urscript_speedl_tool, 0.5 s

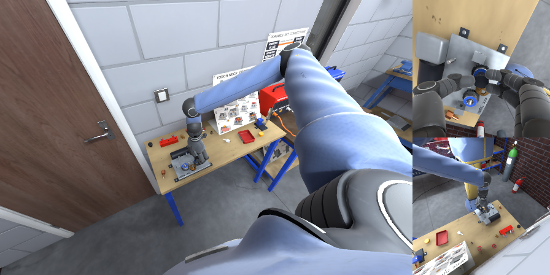R -56 739 535, 1 100 0, 72 -1 -70, 19, tips 0 -23 158, 15 16 161, -15 19 160. Base. Camera 812, 0 72 69, 100 0 0

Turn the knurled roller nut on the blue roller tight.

speedl(in_tool([0.001, 0.000, 0.000, -0.01, 0.00, 1.84]), a=5)
rq_move(248)
set_thumb([0.000, 0.000, 0.000])
set_index([0.000, 0.000, 0.000])
set_middle([0.000, 0.000, 0.000])
set_base([0.000, 0.000, 0.000])
